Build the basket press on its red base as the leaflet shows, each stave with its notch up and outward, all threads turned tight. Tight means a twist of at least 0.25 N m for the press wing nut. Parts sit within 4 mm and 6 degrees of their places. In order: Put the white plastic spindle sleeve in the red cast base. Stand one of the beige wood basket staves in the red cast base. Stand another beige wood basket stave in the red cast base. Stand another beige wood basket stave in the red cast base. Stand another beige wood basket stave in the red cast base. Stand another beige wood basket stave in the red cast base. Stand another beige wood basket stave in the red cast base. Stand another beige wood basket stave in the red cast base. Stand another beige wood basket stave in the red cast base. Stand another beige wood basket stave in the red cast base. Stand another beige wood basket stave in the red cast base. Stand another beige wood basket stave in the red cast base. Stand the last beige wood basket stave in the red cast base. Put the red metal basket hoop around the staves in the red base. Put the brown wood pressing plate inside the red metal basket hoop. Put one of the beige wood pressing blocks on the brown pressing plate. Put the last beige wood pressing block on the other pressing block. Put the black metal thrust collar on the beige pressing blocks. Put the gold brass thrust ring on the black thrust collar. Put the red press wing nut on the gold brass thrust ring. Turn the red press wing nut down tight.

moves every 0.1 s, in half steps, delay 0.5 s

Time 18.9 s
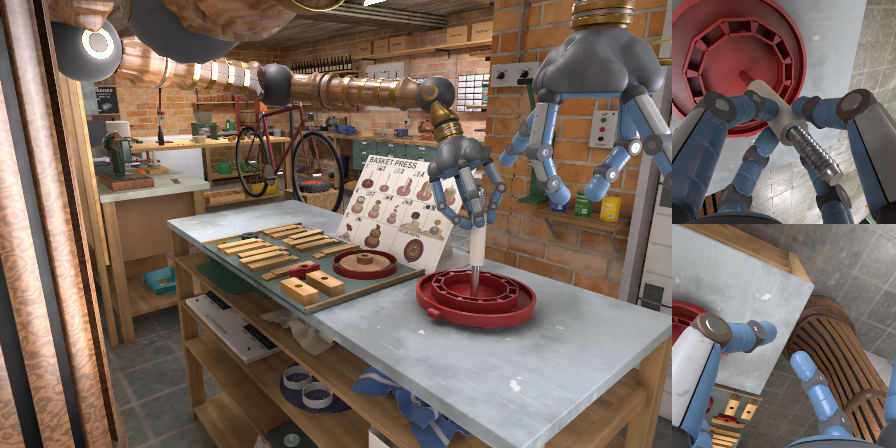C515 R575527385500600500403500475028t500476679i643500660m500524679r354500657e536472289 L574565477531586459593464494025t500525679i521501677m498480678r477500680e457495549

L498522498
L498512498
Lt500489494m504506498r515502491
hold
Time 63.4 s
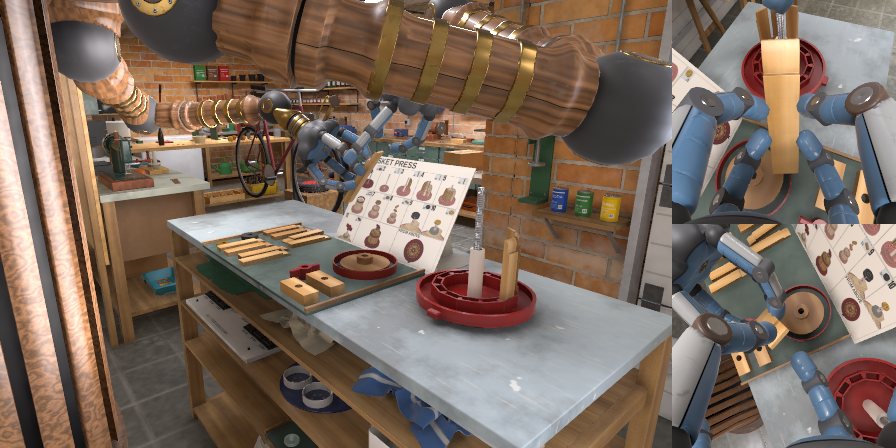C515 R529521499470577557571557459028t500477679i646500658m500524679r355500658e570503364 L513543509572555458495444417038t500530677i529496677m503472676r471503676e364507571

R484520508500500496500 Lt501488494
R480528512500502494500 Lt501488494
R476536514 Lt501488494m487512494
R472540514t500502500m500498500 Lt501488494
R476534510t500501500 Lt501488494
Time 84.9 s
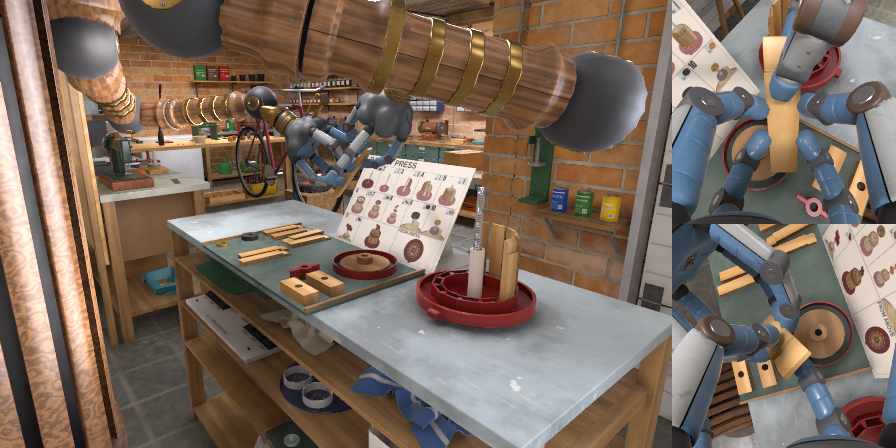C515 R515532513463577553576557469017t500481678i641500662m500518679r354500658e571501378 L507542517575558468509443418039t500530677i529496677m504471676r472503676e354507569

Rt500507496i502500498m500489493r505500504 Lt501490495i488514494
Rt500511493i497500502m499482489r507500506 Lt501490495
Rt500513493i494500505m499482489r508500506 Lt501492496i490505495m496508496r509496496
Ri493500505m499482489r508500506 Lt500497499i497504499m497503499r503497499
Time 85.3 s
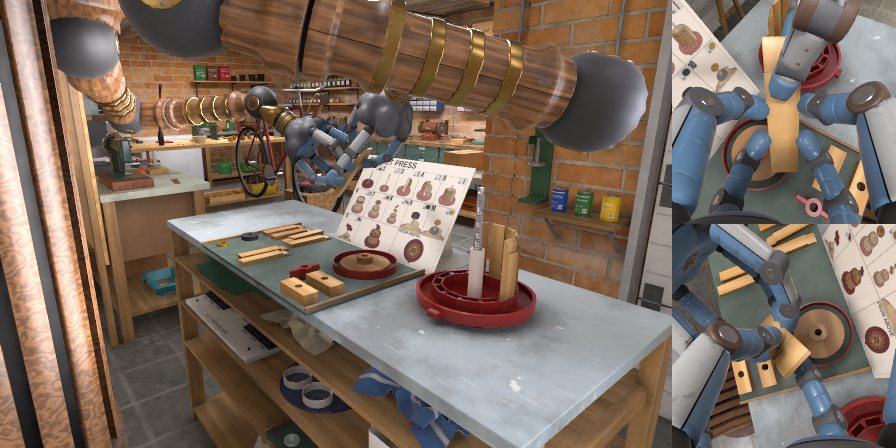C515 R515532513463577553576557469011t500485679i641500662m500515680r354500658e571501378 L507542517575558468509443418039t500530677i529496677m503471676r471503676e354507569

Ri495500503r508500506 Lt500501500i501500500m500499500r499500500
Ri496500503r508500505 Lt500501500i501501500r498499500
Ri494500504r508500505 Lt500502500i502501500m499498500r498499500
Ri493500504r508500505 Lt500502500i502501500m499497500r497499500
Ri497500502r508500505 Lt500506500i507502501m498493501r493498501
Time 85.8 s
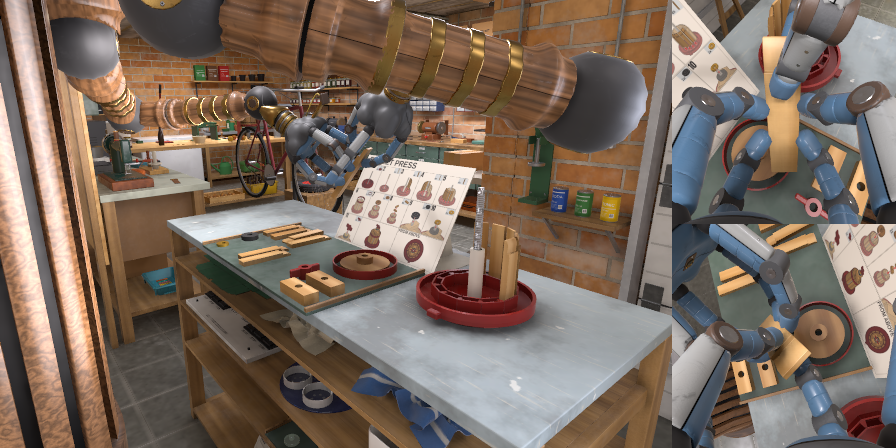C515 R515532513463577553576557469008t500486678i635500667m501514678r361500663e571502378 L507542517575558468509443418039t500530677i529496676m504471676r472503676e354507569

Ri498500501r509500505 Lt500510500i512503501m496488501r489497501
Ri497500502r509500504 Lt500510501i510503502m497490502r491498502
Ri498500501r507500503 Lt500505501i506503501r494498501
Rt500512493i498500501r505500502 Lm499498501r497499501
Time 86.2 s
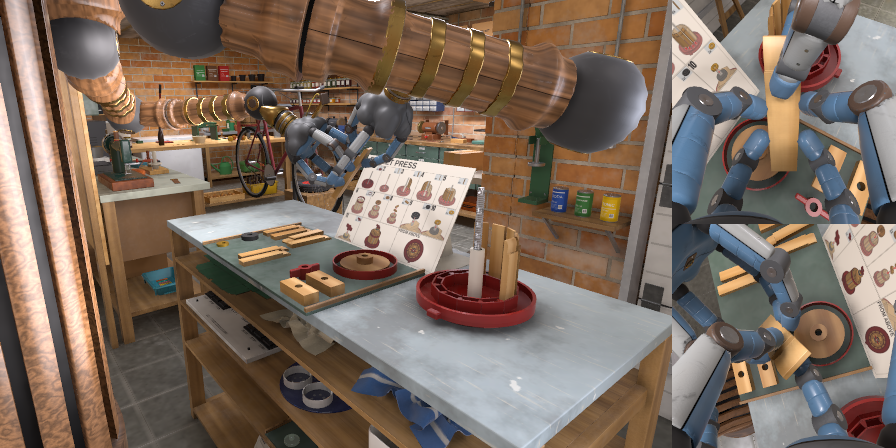C515 R515532513463577553576557469008t500486678i627500672m500514678r372500670e571502378 L507542517575558468509443418045t500533678i531495677m504469677r469503677e354507569

Li501501500
R508496496498504498500 L494496500t500498500i498500500m499502500r502500500
R548492486490516494500i498500501 L474488514500498504500t500496500i496500500m499504500r504500500
R592490478480528488500 L454484534498494510500m500504500
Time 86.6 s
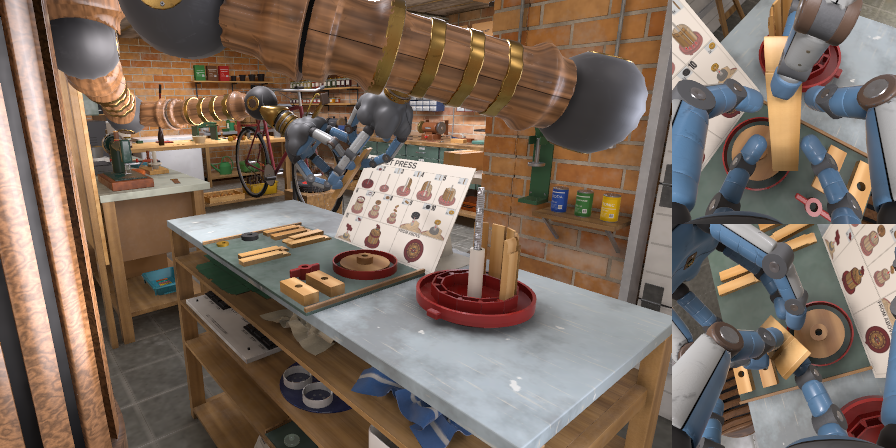C515 R515532513463577553576557469008t500486678i625500673m500514678r381500675e571502378 L507542517575558468509443418065t500543678i541498678m501459678r460501678e354507569

R612494474472540480500 L450512560496488522500t500499500i501500500m500500501r499500500
R614508476468550476500 L456544584494484534500t500497499i495500498m500505498r505500498
R608540482468556472500 L460560596492480540500t500499500i499500500m500501500r501500500
R600570484470558470500 L458560598492476542500t500497499i495500499m500506498r505500499
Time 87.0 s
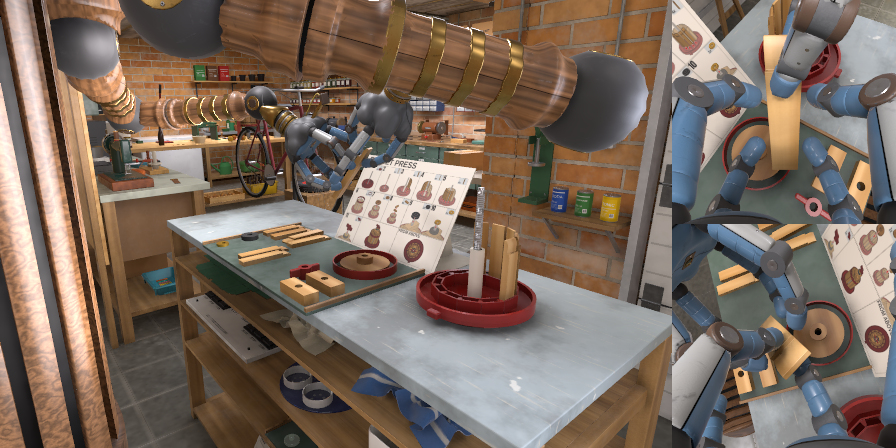C515 R520532512468579552575555463008t500486678i623500674m500514678r384500677e571498377 L504541519575559469511443418063t500542678i541500679m500459679r460500678e351505569

R592584484476558468500e496482556 L456558598496474542500t500493498i490500497m500511496r510500497
R582588478480556464500 L454554598498474540500t500488495i483500493m500518492r517500493e520460514
R560588464484552464500i498500500 L452550598500472538500t500501501i501500501m500499501r499500501
R538582456490546466500 L450548596502472538500i509500504m500490504r491500504
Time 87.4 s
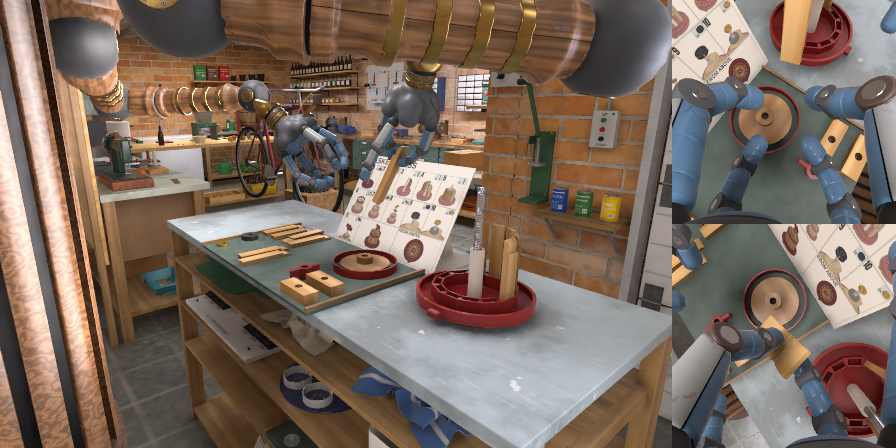C515 R543534507494591541565535433008t500486678i622500675m500514678r384500677e574481379 L495547533566570473529444422057t500539678i538500678m500462678r462500678e346494570

R518564458494536472500 L450544596504472538500t500508504
R504546464494524480500i496500502 L450544598506470538500
R500524478496512488500 L448544598506468536500
L448544598508468532500
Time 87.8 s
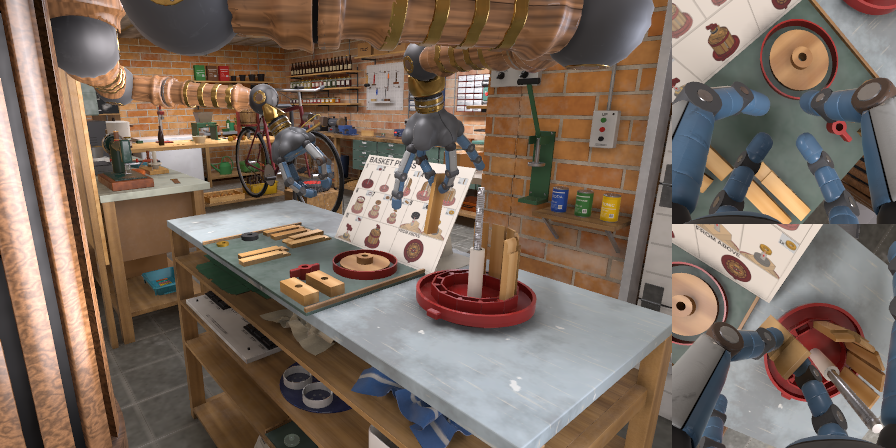C515 R563553503528594520535509407008t500486678i622500675m500514678r384500677e573480390 L485561556546586481559454434035t500530675i526500674m500475673r474500674e348485572

L448550596508470526500
L448554594506470522500
L450558592506468518500
L452560588506468514500
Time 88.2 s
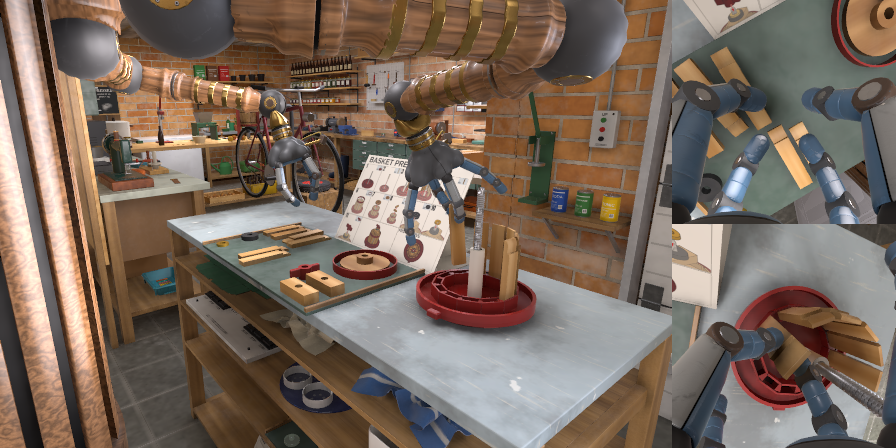C515 R568565495548588506513500401008t500486678i618500676m500514678r384500677e572483395 L473571579524597490582474449055t500538679i537500679m500463678r463500679e355477575

L462550568506476510500
L474534546506484506500
L486516522506492504500
hold
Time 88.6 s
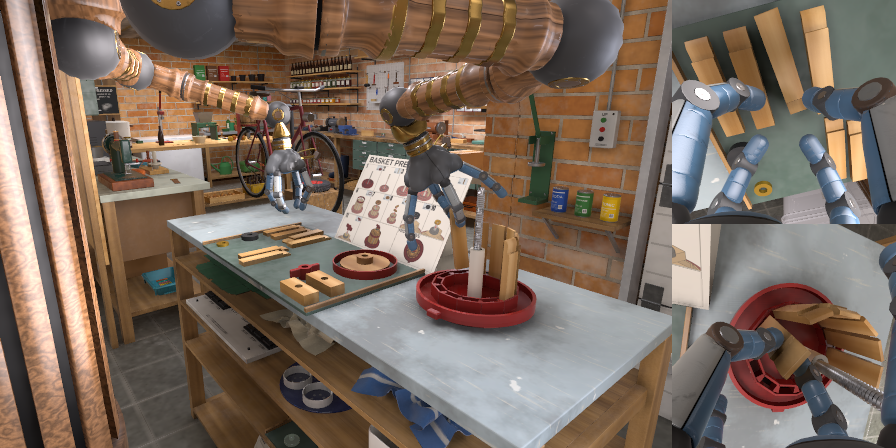C515 R568565494549587506513500401008t500486678i616500677m500514678r384500677e572483395 L461583601507600496595492470056t500538679i538500679m500463679r463500679e361478576

L500498496502500500500
hold
R498500498 L500498498
hold
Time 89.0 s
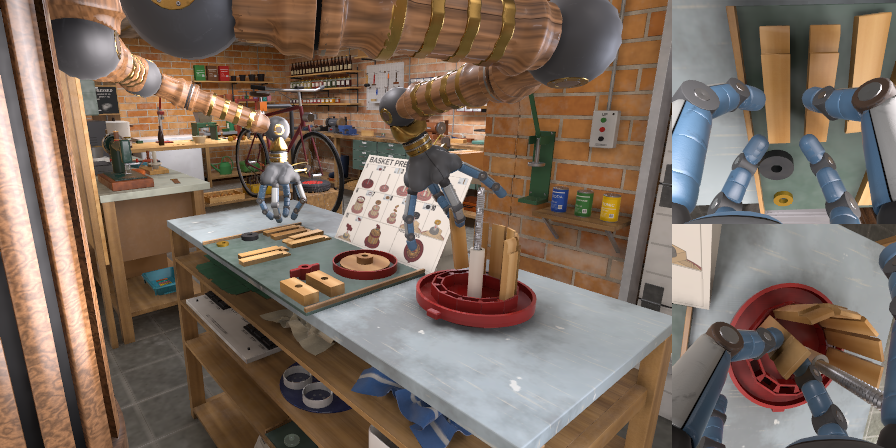C515 R568566495549587506513499401008t500486678i616500677m500514678r384500677e572483395 L453593615501600499599499486056t500538679i538500679m500462679r463500679e363482576

L502496498
R500500498
hold
R500500496
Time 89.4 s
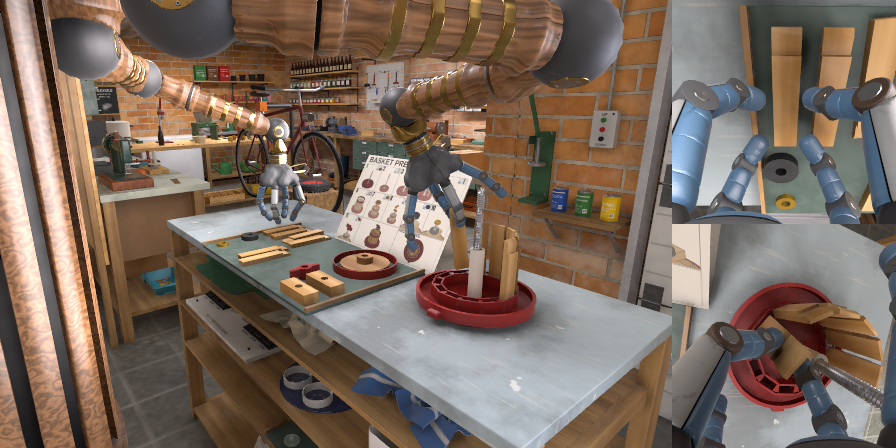C515 R568565494549587506513500401008t500486678i616500677m500514678r384500677e572483395 L453593615500600500599500486056t500538679i538500679m500462679r463500679e363482576

hold
Rm500483490
R500502496 L500506496
R500508494502498502500 L500524496
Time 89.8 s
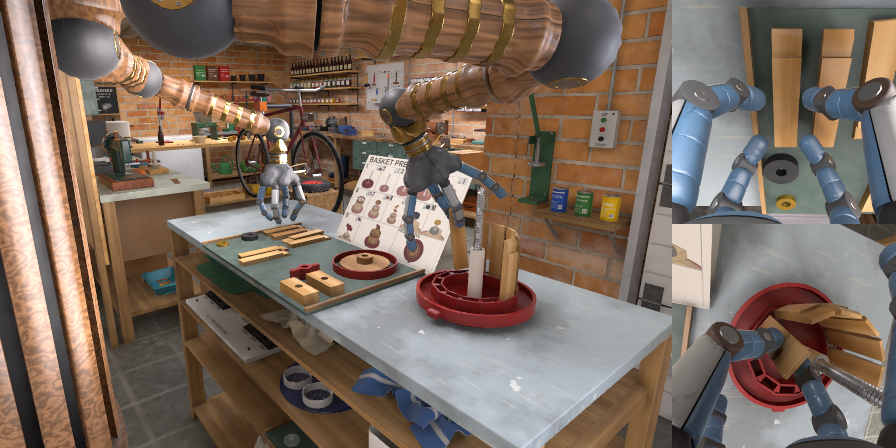C515 R568566495549587506513499401008t500486678i616500677m500514678r384500677e572484395 L453593615500600500599500486056t500538679i538500679m500463679r463500679e364482576

R502512494 L500534496
R500510494502500500500 L500534496
R496506496 L498530498500502500500
R492504496 L498520498
R496502496500500504500 L498510498t500494500i494500500m500505500r506500500
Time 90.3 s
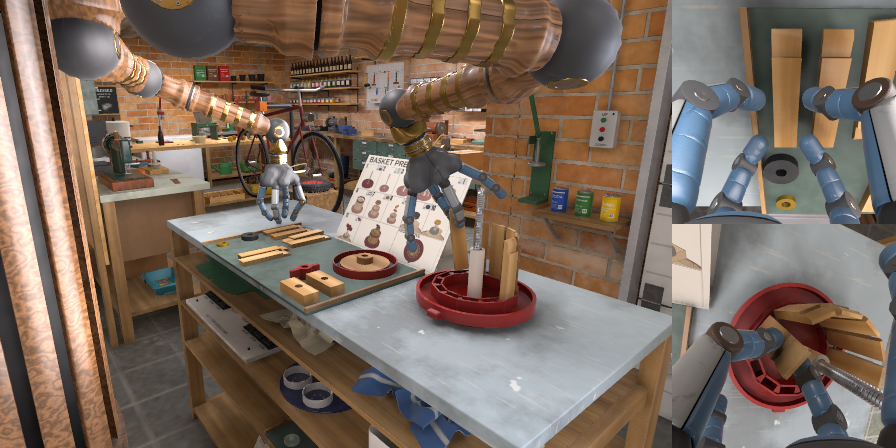C515 R568567494548587506513500401008t500486678i616500677m500514678r384500677e572484394 L453595615500600500599500486056t500538679i538500679m500463679r463500679e364483576

R506502498500500510500 Lt500488500i489500500m501510501r511500500
R518504500498500516500 Lt500488500i489499500m501510501r512500500
R524508500498500520500 Lt500498498i497500498m501502498r504500498
R522512500498500518500 Lt500495495i490502494m499509494r509499494
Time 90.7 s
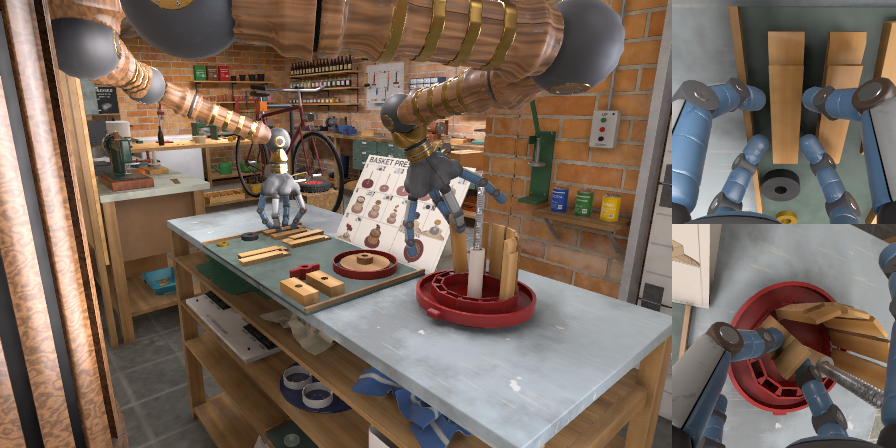C515 R568569494548587507513501401008t500486678i616500677m500514678r384500677e572485394 L453602615500600500599500486055t500538679i536500678m499463678r462500679e366487576

R514514500500500510500 Lt500490493i483503490m498516490r516498490
R506514498 Lt500488494i482503491m498516491r517497491
R502514496 Li484504492m496514493r514496493
R500510496 Li486507493m494511495r513493494
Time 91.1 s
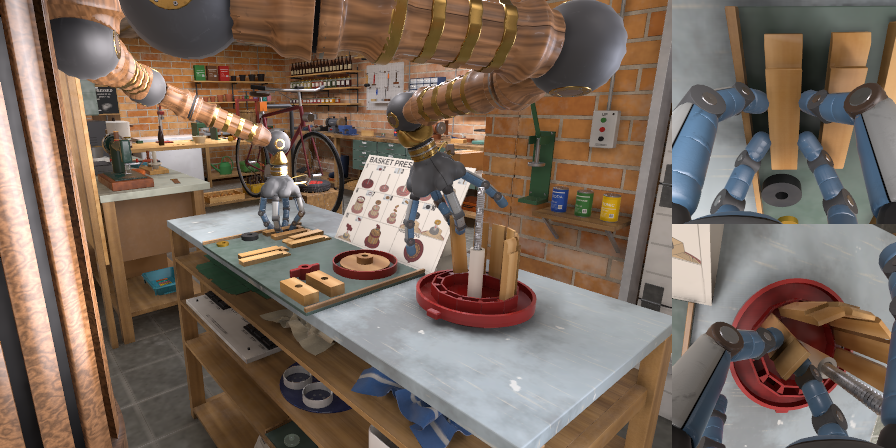C515 R569570494540591506513501401008t500486678i616500677m500514678r384500677e572487391 L453603615500600500599500485045t500532681i532499681m500467681r468501681e366488576

Li487509494m493510496r512492495
Li488510494m492510496
L502498496
Li488512494m491511495r512491494
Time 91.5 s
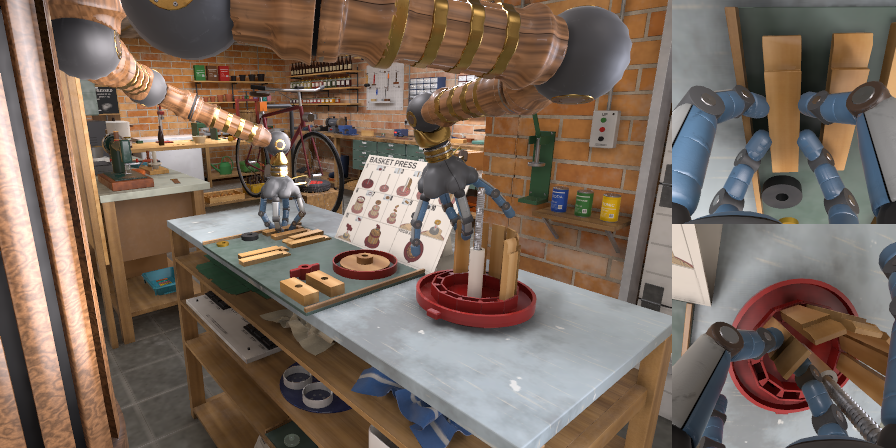C515 R572574495534594505513501401008t500486678i616500677m500514678r384500677e572489391 L453604616500600500599500485039t500531678i529496677m503472675r471504676e366488576

Rt500506496m500491495 L502478494
R498500496t500499500m500499500 L504444490500502500500i488514494m491511495r513489494e496478502
Rm500501500 L516426468498510496500
Rt500499500m500502500 L532428434496520492500m490511495r513488494
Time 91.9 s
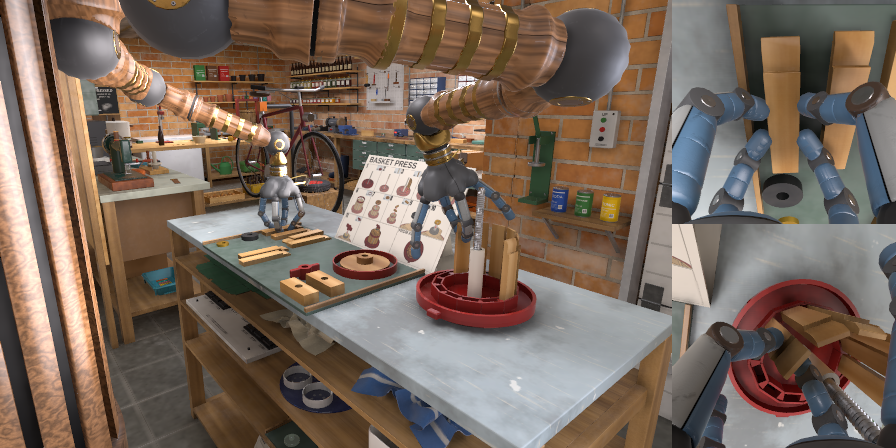C515 R572574495534594506513501401008t500486678i616500677m501514678r384500677e572489390 L452603615500600500599500486039t500530677i528496676m503472676r471504677e366488576

R500486496t500498500m500502500 L546432410496528488500
R500458498t500497500i502500499m500503500r498500499 L550434402496532486500m489511495r513488494
R500422500500498502500t500493500i514500493m500508500r487500493 L552438398496534484500
R498388502500496504500i517500491m499507500r483500491 L552442398496532480500t501490495m488512494r513487494
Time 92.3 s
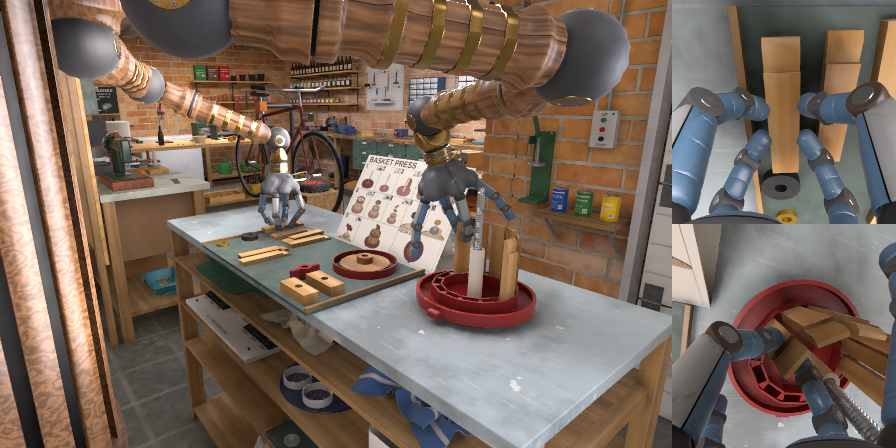C515 R572574495534594506513501401010t500484678i616500677m501514679r384500677e572489390 L454596614501600500599499484039t500531678i528496676m503472676r471503677e363483576

R492370502512488506500i521500487r478500487 L554444398494532476500
R482370500532478508500i517500487r483500489e508474422 L554448396494532472500
R472376498544464514500i511500491r488500491e506502386 L556450392494532468500e486534494
R464382500548448518500i508500493r492500494e498526382 L558452392494532464500e482546492
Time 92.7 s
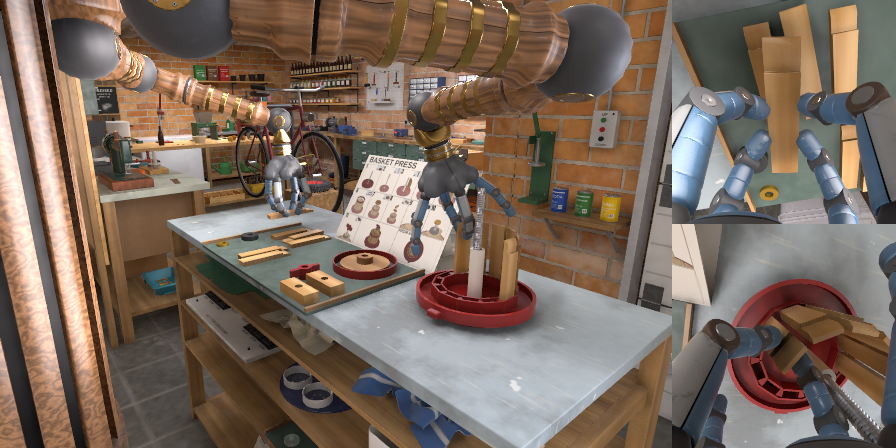C515 R572568495534594506513501401016t500482678i617500677m501517679r384500676e573484390 L464582595510599497592490463040t500530677i528497677m503471676r471503677e360477576

R452398508542440518500r495500496e492544408 L556454394496530462500e482550492
R436420518534440516500 L556452398498530460500e484554490
R414450530524442516500i502500499r499500499 L554450400498528458500
R396478540514446514500 L550448400500526456500
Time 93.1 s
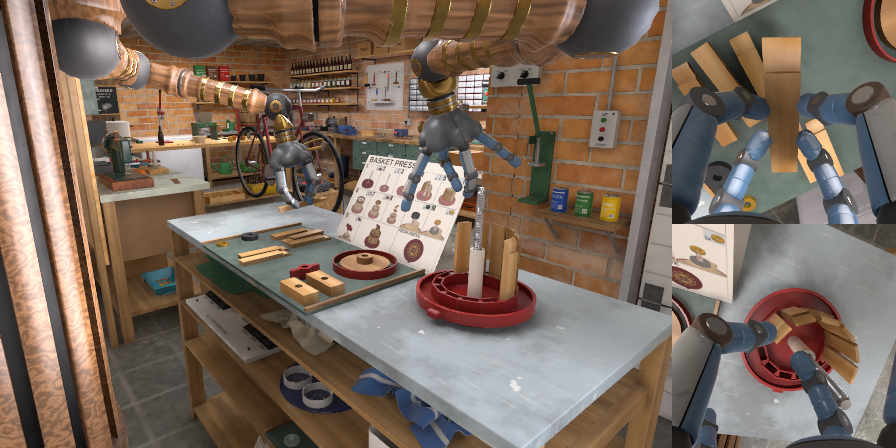C515 R569541497527593524526517405027t500477678i639500663m500523679r361500663e574476374 L476570573526596490577473443039t500530677i528497677m503471676r471502677e355478575

R382496544504450514500 L548444400502526456500
R376504546500454516500r498500498 L546440400504524456500
R390506538502460514500 L540446412504520460500
R416504526508470508500 L530458432504516468500
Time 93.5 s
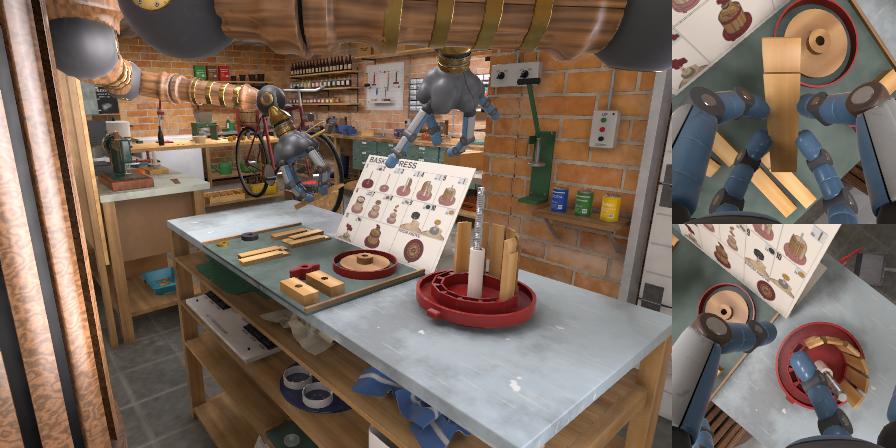C515 R556521500499584555558545432027t500476678i645500658m500524679r354500658e573484362 L490559550549585480552454428039t500530677i529497677m503471676r471502677e351488572

R448502514512482504500 L518472456502510480500
R476500502 L506486478500504490500
L502496490500500496500t501491496i486514493m487512494
Lt501491496
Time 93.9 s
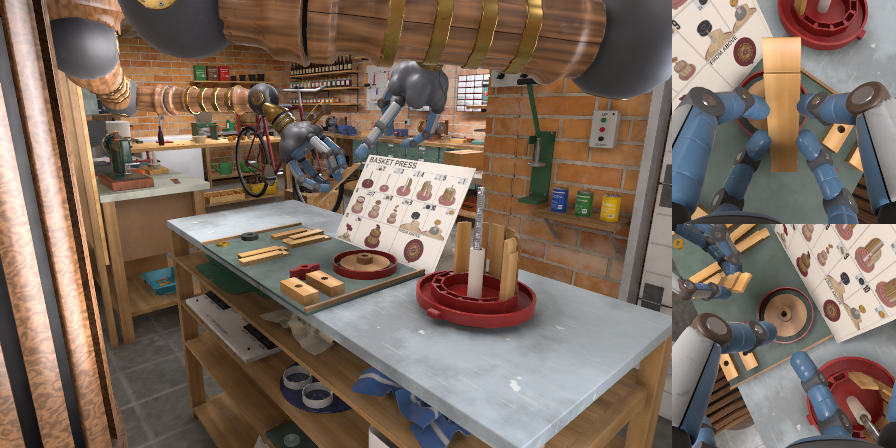C515 R530520510470581551573554458027t500476678i646500657m500523679r356500660e573489377 L501546528568567471521444420039t500530677i529497677m503471676r471502677e351499570

Lt501491496
Lt501491496
Lt501491496
Lt501490496
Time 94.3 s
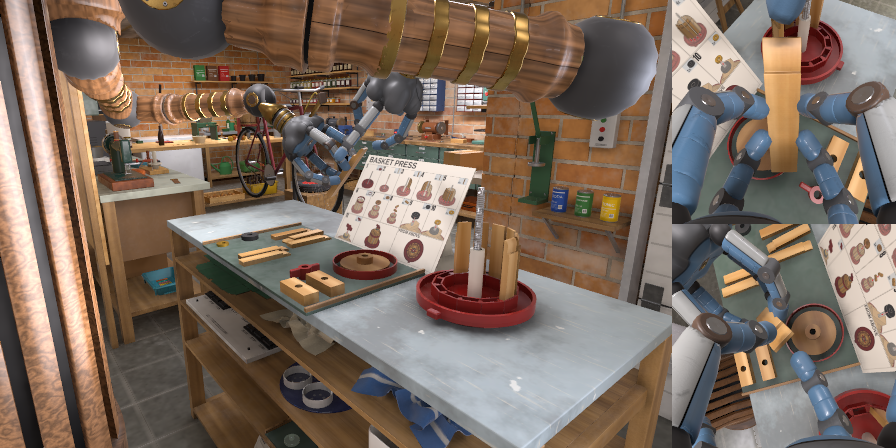C515 R520520513463577552576557469027t500476678i646500658m500524679r356500660e573493379 L504541521574559468509444418039t500530677i529496677m503471676r471502677e351503569

R500496496 L498500496t501490496
Lt502490496
L498498496t502490495
Lt502490495
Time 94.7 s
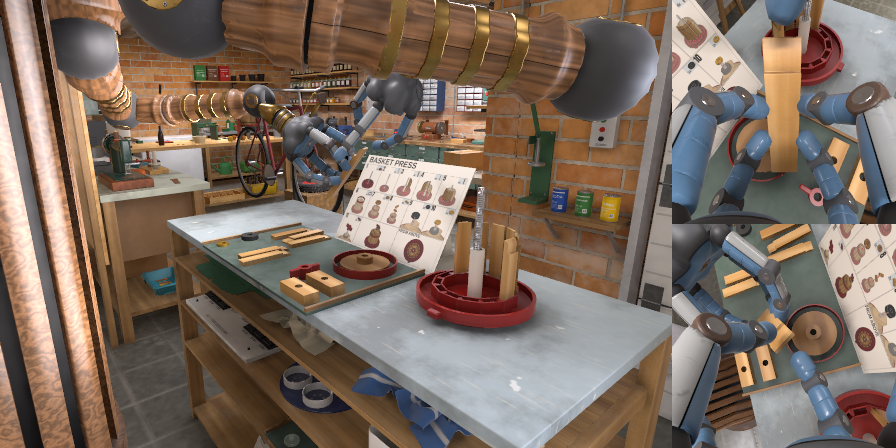C515 R520520513463577552576557469027t500476678i646500658m500524679r356500660e573493379 L504541521574559468510444418040t500530677i529497677m503471676r471502677e351504569

Lt502490495
R498500498 Lt502491495
R494508500 Lt502491495
R488520502502500502500 Lt502491495
R480536506 Lt502490496
R472546508502502500500t500502500m500497500r498500498 Lt502490496
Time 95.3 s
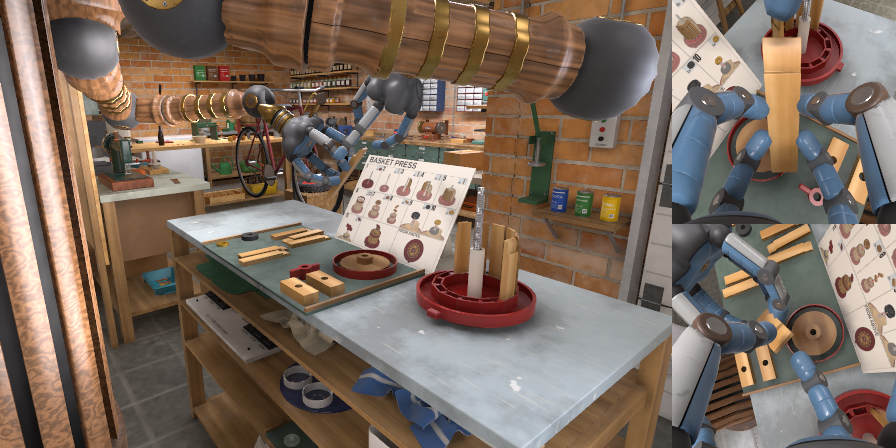C515 R520520513463577552576557469027t500476678i646500658m500524679r356500660e573493379 L504542520574559468510444418039t500530678i529496677m503471676r471502677e351504569

R470544508t500501500m500497499 Lt502491496
R476532506t500505498i497500503m500492496r501500500 Lt502490495
R486518502t500504500i500500499m500496500r497500497 Lt502490495
Ri500500499 Lt502490495
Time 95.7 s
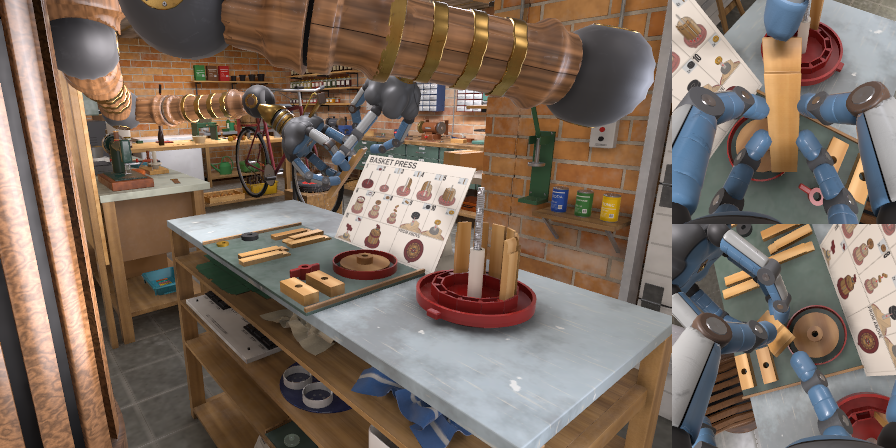C515 R518525514462576552575558470027t500476678i646500658m500524679r356500660e572496380 L504542520574559468510444418040t500530677i529497677m503471676r471502677e351504569

Rt500502501i502500498 Lt502491496
Rt500504501m500497501 Lt502491495
Rm500495500 Lt502491496
Rt500505500m500495500 Lt502491496
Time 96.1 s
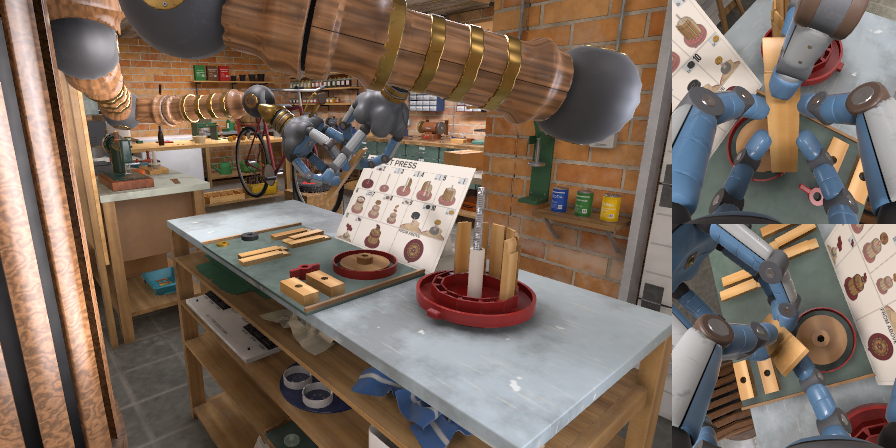C515 R513533516463576553575558469018t500480677i644500659m500518677r360500663e571500382 L504542521574559468510444418040t500530677i529497677m503471676r471502677e351504569

Rt500502498i499500501m500497498r497500497 Lt502490496
Rt500507496i495500505m500491494r499500499 Lt502490496
Rt500511493i493500506m500484489r503500503 Lt502490495
Rt500513493i493500506m500482489r506500505 Lt501493496i489504495m496509495r510496495
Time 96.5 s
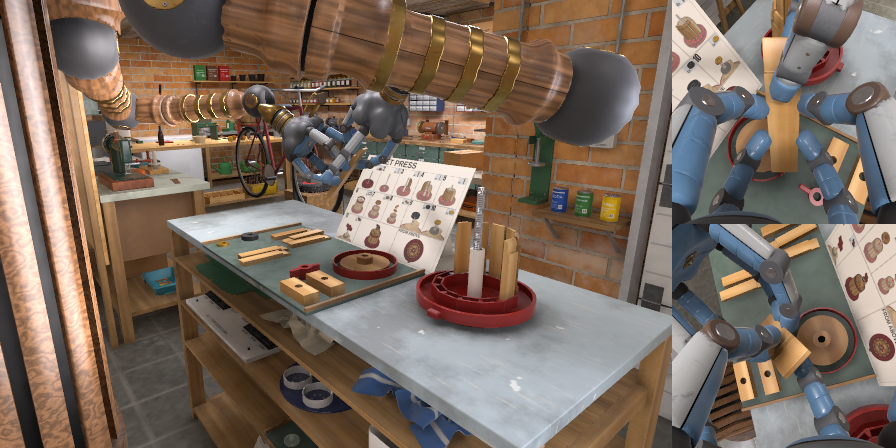C515 R513533516463576553575558469013t500484679i647500657m500516679r358500661e571500382 L504542520574559468510444418040t500530677i529497677m503471676r471502677e351504569

Ri492500506r508500506 Lt500498499i496504499m497503499r503497499
Rt500512493i492500506r508500506 Lt500501500i501500500m500499500r499500500
Ri492500506r506500505 Lt500501500i501501500m499498500r498499500
Ri492500505r505500503 Lt500502500i502501500m499498500r498499500
Ri492500505r503500502 Lt500502500i502501500m499497500r497498500
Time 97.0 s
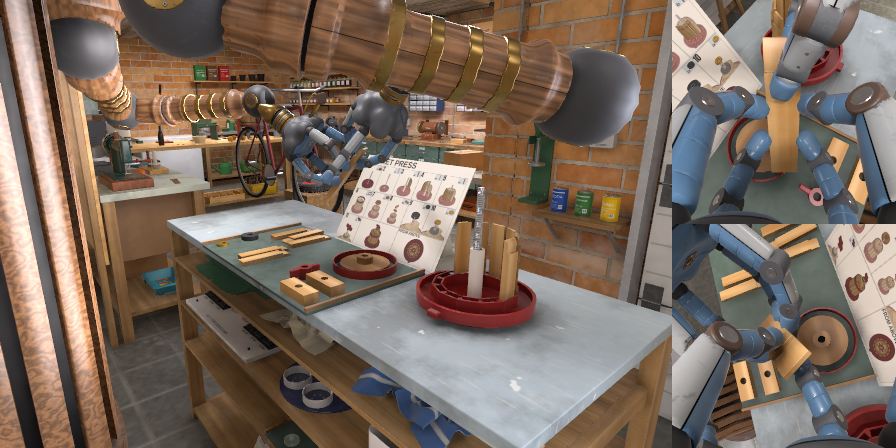C515 R513533516463576553575558469009t500486678i642500661m500514678r360500663e571500382 L504542520574559468510444418040t500530678i529497677m503471676r471502677e351504569

Ri492500505 Lt500506500i506502500m498493501r493498501
Ri492500505 Lt500510501i511503501m497488502r488497501
Ri493500504 Li510503501m497491502r490498501
Lt500505501r494499501
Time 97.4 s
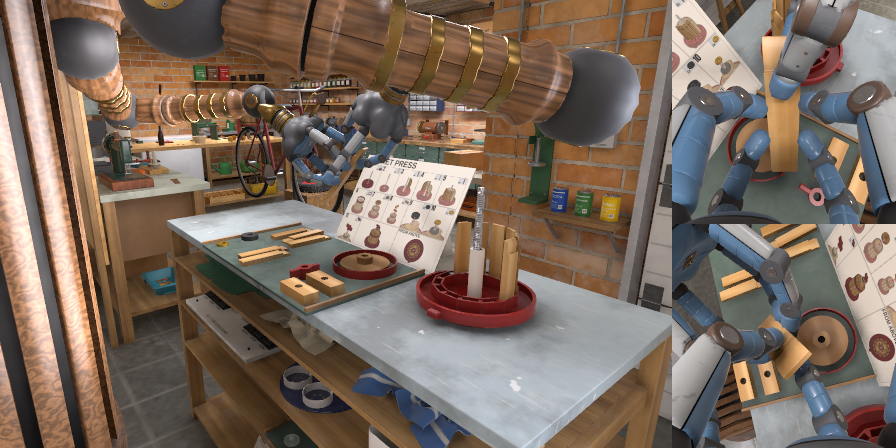C515 R513533516463576553575558469008t500486678i633500668m500514678r368500669e571500382 L504542520574559468510444418043t500532678i531496677m504470676r469504677e351504569

Lt500501500
L498498498
R506500494500502498500i498500501 L494496500t500497500i498501500m500502500r502500500
R542508474492512486500e506480482 L476488514500498504500t500495500i496501500m500504500r505500500
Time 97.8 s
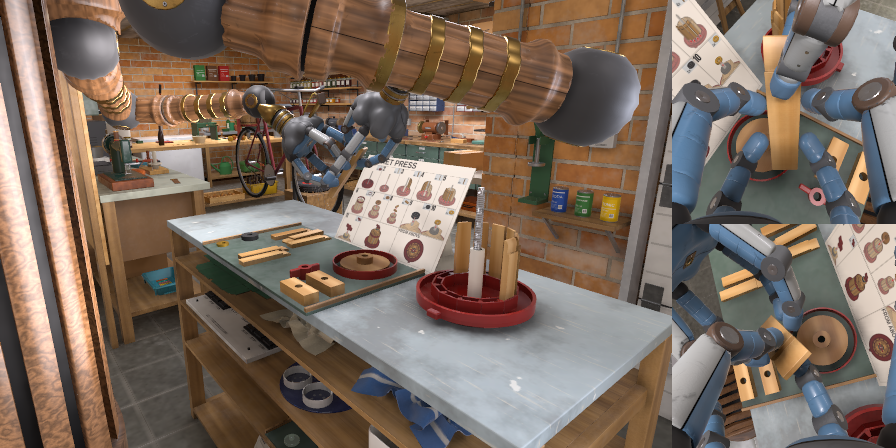C515 R513533516463576553575558469008t500486678i623500674m500514678r374500673e571500382 L504542520574559468510444418059t500540678i538498678m502461678r461501678e351504569

R582516452484526472500 L456486532498496510500
R602522438480536462500 L454516558494488524500t500499500i499500500m500501500r501500500
R606526432478542454500 L462552580492480540500t500496498i494500498m500506498r506500497
R606530434476546452500 L466566592492474546500t500499500i499500500m499500500r501500500
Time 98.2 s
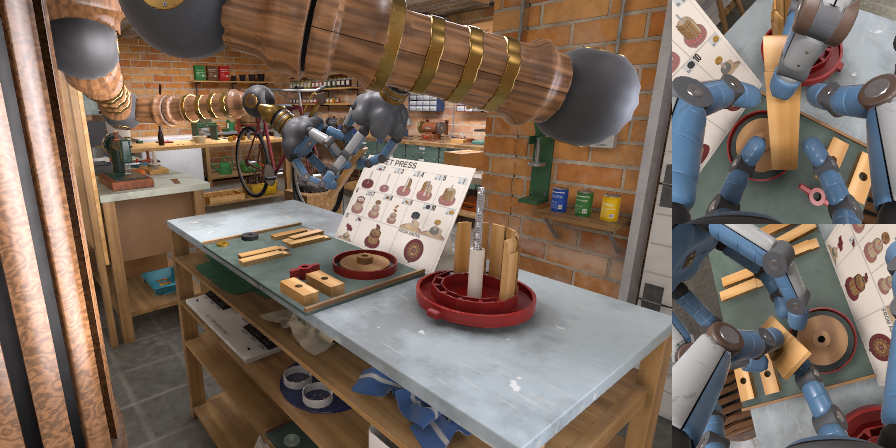C515 R513533516463576553575558469008t500486678i620500675m500514678r373500673e571500381 L504541521574559468510444418065t500543679i543499678m500458679r457500679e350503569

R602534440480544452500e504440516 L466568598494472546500t500498499i497500499m500503499r504500499
R584546450484536460500e502478516 L462564598498472546500t500496499i494500498m500507498r507500498
R564560456488526470500e500500514 L458560596500470544500t500501501i501500501m500499501r499500501
R542576464494516482500e498522504 L456556594502468544500
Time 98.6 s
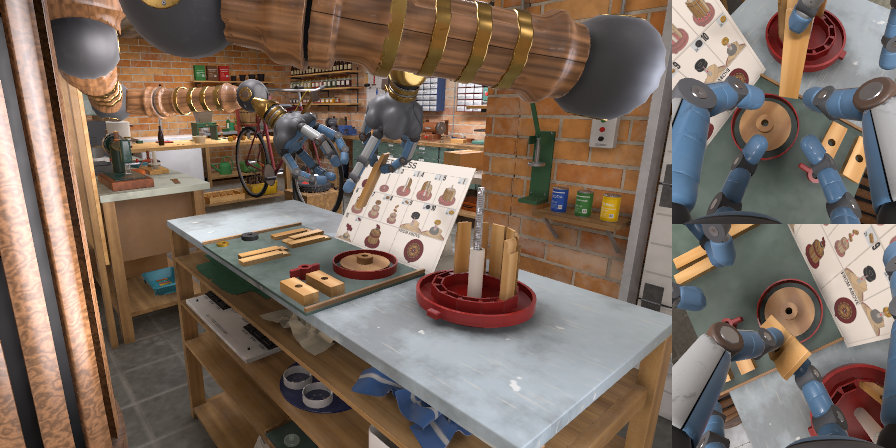C515 R532537506492587548577536447008t500486678i619500676m500514678r373500673e574486374 L495544531568567471523443421057t500539679i539500678m500462679r461500679e345494569

R524584472498508490500e496544496 L456554594504466544500m500495502
R512574478498502496500 L456550596506466540500
R506556484 L456550596508466538500
R502530492 L454554594510464534500
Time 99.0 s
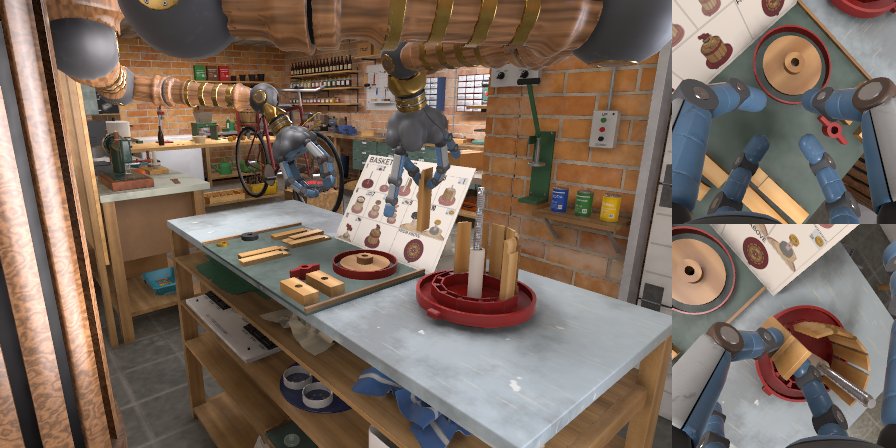C515 R554547494531589533564506424008t500486678i619500676m500514678r373500673e574479375 L487559553547586480556453432048t500535677i534500677m500467677r467500677e351483573

L454558592508464528500
L454564590508464522500
L456568586508466516500e530532504
L464556566506472512500e522534502
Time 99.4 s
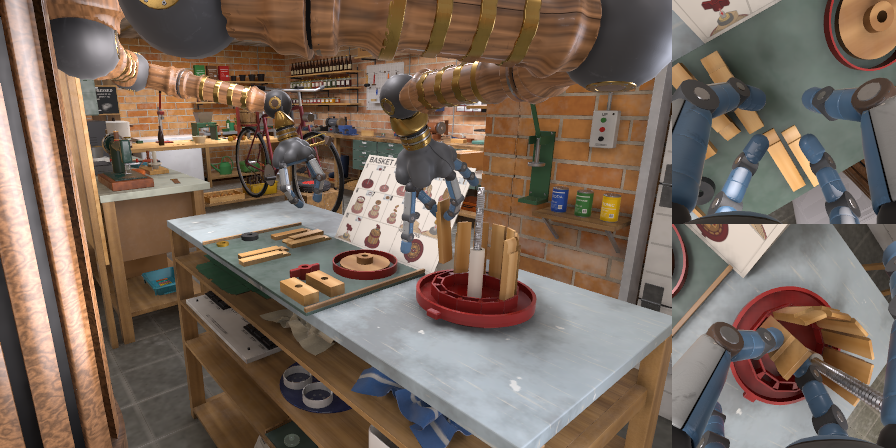C515 R559564489538588529561500420008t500486678i619500676m500514678r373500673e574487373 L476572575522597490583476449055t500538679i538500679m500463679r463500679e361476576

L474538544504480508500
L488518520504490504500
hold
hold
